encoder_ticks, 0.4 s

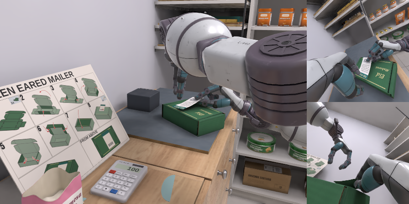R joints 13 -1 -1 104 148 -13 -137, 718 -127 104, 93 25 -28, 31 -11 94, 0, tips 22 51 153, 25 67 155, 9 55 79. L joints 84 31 -67 87 82 -63 -23, 765 -9 162, 0 0 -100, -33 94 0, 38, tips 22 -29 153, 30 -87 154, 6 -87 154. Torso joints 512. Base. Camera 466 859 422, 40 -86 -31, -90 -43 1
2199,2031,2032,3230,3735,1896,489,0,22,51,153,25,67,155,9,55,79,3004,2396,1281,3037,2980,1332,1791,38,22,-29,153,30,-87,154,6,-87,154,512,0,0,2048

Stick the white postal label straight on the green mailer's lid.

2199,2032,2030,3231,3734,1897,489,0,22,59,150,27,57,151,9,55,79,3044,2302,1211,2957,2925,1251,1833,37,22,-29,153,30,-87,154,6,-87,155,512,0,0,2048
